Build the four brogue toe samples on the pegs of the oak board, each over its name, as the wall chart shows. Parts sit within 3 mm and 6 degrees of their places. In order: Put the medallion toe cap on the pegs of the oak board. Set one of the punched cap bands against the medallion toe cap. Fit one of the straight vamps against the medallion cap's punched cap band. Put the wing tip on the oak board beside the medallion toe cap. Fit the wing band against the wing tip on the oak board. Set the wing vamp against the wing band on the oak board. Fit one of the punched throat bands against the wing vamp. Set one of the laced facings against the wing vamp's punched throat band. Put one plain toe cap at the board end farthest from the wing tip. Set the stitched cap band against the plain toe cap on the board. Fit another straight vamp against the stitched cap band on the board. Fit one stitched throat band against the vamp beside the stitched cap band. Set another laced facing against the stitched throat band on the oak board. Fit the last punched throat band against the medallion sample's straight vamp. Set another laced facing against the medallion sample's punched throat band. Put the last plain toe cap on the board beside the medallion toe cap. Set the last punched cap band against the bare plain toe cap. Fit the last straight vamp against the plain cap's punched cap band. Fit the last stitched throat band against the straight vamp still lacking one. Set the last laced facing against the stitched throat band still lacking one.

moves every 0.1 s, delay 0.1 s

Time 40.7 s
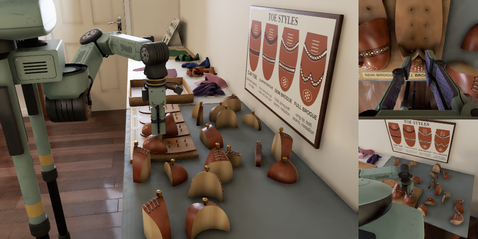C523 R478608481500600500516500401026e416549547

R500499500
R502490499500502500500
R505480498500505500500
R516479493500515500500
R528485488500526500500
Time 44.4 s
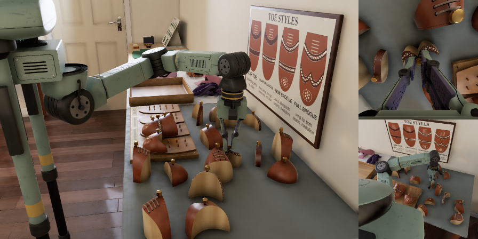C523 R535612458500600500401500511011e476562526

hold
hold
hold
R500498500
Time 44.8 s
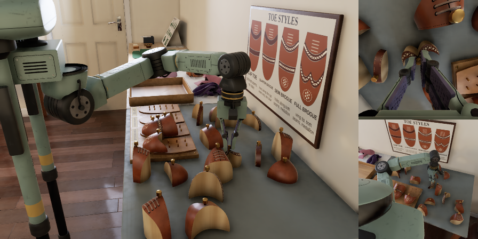C523 R535612458500600500401500511009e476562526

R500486500
R500470500
R500453500
R500442500
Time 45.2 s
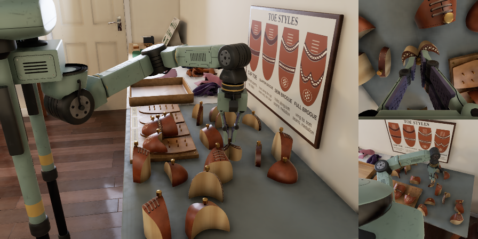C523 R535603459500600500401500511009e476559525

R498441500500502500500
R494446502500506500500
R483461508500515500500
R471479513500526500500e477488515
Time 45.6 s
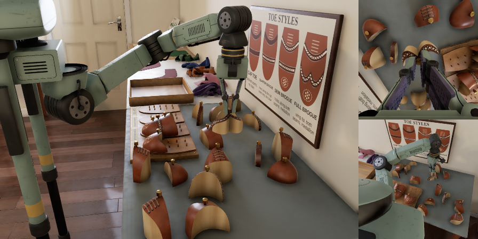C523 R534582459500600500401500514009e475548521

R462493518500535500500e470496524
R456498521500540501500e464497527
R454501521500542501500e461500527
R454501521500542501500e460501524
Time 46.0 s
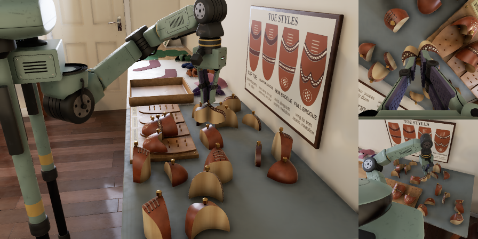C523 R517576467501600500423501563009e463545530

R454501521500542501500e458502522
R454501522500542502500e455500520
R453503522501543502500e452501518
R455506521501541501500e448499515
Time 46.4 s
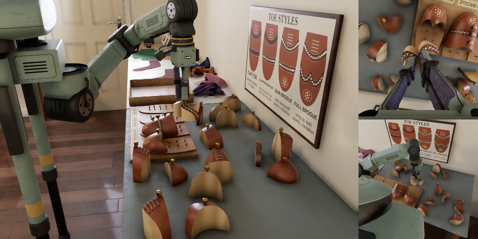C523 R497576476501600500473500596009e445545540

R465516516500532501500e455504512
R476528511500522501500e472516511
R488543505500512501500e482517509
R496549502e485508505
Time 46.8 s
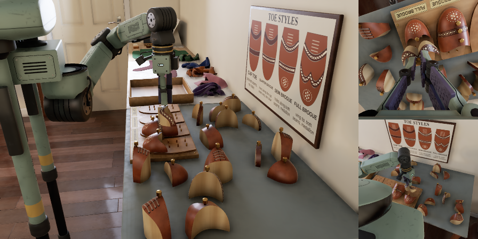C523 R484585482501600500514500599009e427548546

R499542500e490506504
R500529500e496508503
R500515500
hold
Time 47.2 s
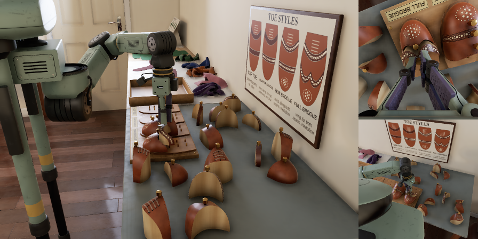C523 R484601482500600500516500599009e424552547

hold
hold
hold
R499501500500501500500
R498503499500502500500
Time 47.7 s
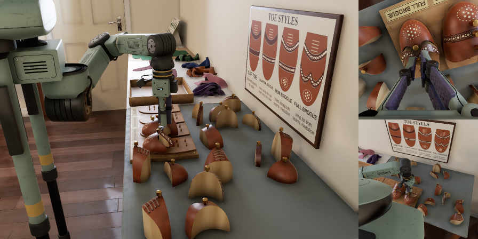C523 R484601482500600500516500599009e423553548

R498505499
R499506500
R499506500
R500506500
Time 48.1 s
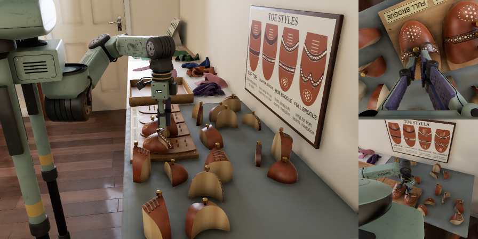C523 R483603481500600500517500598009e423554548

R500506500
R500505500
R500504500
hold
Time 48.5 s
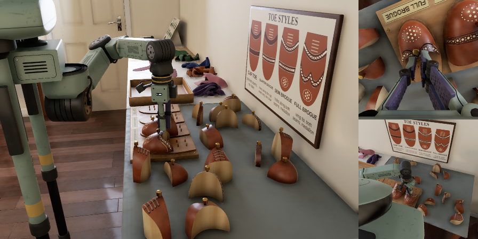C523 R483606481500600500517500598009e423555548

R500500500
hold
R500500500500500500517
hold
hold
